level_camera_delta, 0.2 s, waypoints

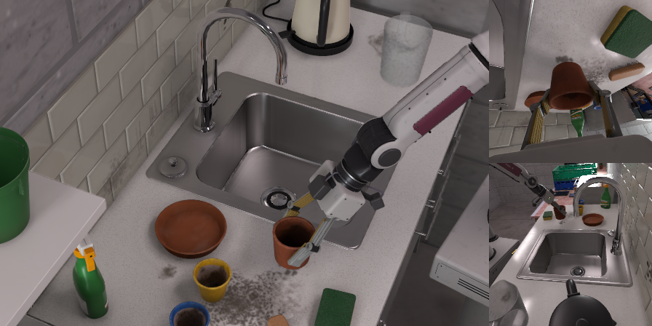R 113 1242 1012, -55 82 -16, 28 0 -96, 80. Camera 2241, 1 71 70, 100 -2 0

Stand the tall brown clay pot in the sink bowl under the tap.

R496500526500500500492
